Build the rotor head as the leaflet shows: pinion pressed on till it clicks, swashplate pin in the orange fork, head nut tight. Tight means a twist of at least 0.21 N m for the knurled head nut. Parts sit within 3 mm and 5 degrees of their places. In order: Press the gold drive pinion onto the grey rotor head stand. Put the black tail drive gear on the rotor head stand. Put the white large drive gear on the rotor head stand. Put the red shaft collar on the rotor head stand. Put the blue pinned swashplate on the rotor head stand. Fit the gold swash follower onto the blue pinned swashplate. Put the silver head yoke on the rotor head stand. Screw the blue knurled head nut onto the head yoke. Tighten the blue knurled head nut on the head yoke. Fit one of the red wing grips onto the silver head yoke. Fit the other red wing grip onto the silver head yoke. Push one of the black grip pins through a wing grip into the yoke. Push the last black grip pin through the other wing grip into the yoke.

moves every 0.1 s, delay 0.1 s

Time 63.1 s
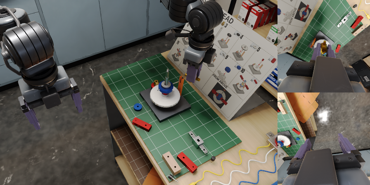C549 R449628339500600500412500452094e384583401 L538644393501600499437500422023e496581473

L465483519501527500500
L464494519500525501500
L473504515500518501500
L485509508500510500500
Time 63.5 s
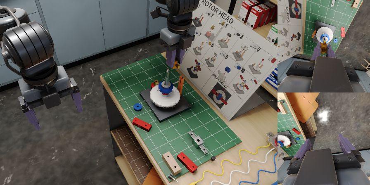C549 R449628339500600500412500452094e384583401 L524641401500600500414500449023e495575486

L494507503
hold
hold
hold
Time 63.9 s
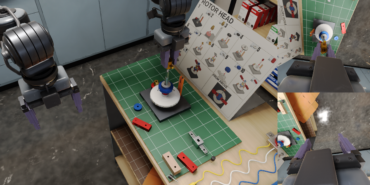C549 R449628339500600500412500452094e384583401 L522642402500600500412500452023e496575488

hold
L500506500
L500511500
L500512500
L500512500
